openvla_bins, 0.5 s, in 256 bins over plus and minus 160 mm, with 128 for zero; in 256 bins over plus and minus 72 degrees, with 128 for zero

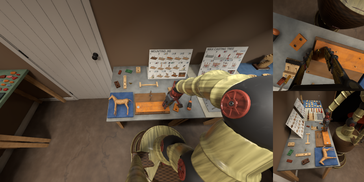R 264 120 781, 1 52 85, -93 31 -18, 46. Base. Head 0 58. Camera 802, 0 -52 -85

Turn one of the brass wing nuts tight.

128 128 128 127 73 38 89 128 128 128 128 128
